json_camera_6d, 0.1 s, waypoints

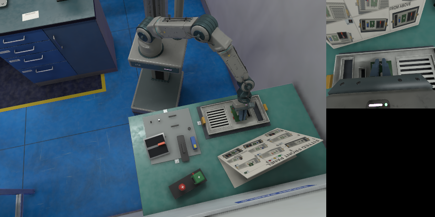R 451 54 1163, 14 82 56, -98 20 -6, 8. Base. Camera 1176, -3 -37 -93
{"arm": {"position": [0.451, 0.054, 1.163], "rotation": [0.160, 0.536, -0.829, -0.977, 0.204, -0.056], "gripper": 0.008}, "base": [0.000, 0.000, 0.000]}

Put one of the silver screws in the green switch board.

{"arm": {"position": [0.452, 0.056, 1.167], "rotation": [0.164, 0.536, -0.828, -0.977, 0.203, -0.063], "gripper": 0.005}, "base": [0.000, 0.000, 0.000]}
